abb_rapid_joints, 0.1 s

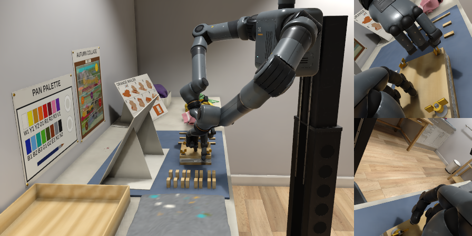R joints 71 59 -109 118 106 -27 -65, 354 -89 82, 1 0 -100, -40 91 0, 8, tips 18 29 106, 25 63 107, 6 44 73, -13 40 65. L joints 43 56 -91 113 32 -21 20, 404 39 62, 1 -5 -100, -33 94 -5, 49, tips 16 -2 123, 28 -90 125, 6 -44 75, -13 -41 66. Torso joints 797. Base. Camera 595 1338 557, -8 -96 -26, -100 9 -2
T_ROB_R: MoveAbsJ [71.3,58.6,-108.8,117.9,106.2,-27.1,-64.9], vmax, fine, tool0;
T_ROB_R: g_MoveTo 8.3;
T_ROB_R: Set_thumb [17.6,28.6,106.3];
T_ROB_R: Set_index [25.5,63.0,106.8];
T_ROB_R: Set_middle [5.6,43.8,73.3];
T_ROB_R: Set_ring [-13.1,40.3,65.4];
T_ROB_L: MoveAbsJ [42.6,56.5,-91.5,113.4,32.2,-21.3,19.7], vmax, fine, tool0;
T_ROB_L: g_MoveTo 48.5;
T_ROB_L: Set_thumb [16.4,-2.0,123.4];
T_ROB_L: Set_index [27.5,-90.4,124.6];
T_ROB_L: Set_middle [5.6,-43.8,74.6];
T_ROB_L: Set_ring [-13.1,-40.6,66.5];
Set_torso [797.5];
Set_base [0.0,0.0,0.0];

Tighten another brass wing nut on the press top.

T_ROB_R: MoveAbsJ [70.7,57.4,-107.5,116.4,107.7,-29.3,-68.1], vmax, fine, tool0;
T_ROB_R: g_MoveTo 14.6;
T_ROB_R: Set_thumb [17.6,24.6,107.3];
T_ROB_R: Set_index [25.8,67.9,109.3];
T_ROB_R: Set_middle [5.6,43.8,75.2];
T_ROB_R: Set_ring [-13.2,40.6,67.1];
T_ROB_L: MoveAbsJ [43.0,55.5,-92.5,112.2,32.5,-23.6,19.6], vmax, fine, tool0;
T_ROB_L: g_MoveTo 33.8;
T_ROB_L: Set_thumb [16.5,-2.2,123.4];
T_ROB_L: Set_index [26.5,-75.1,124.6];
T_ROB_L: Set_middle [5.6,-43.9,74.1];
T_ROB_L: Set_ring [-13.3,-40.3,66.1];
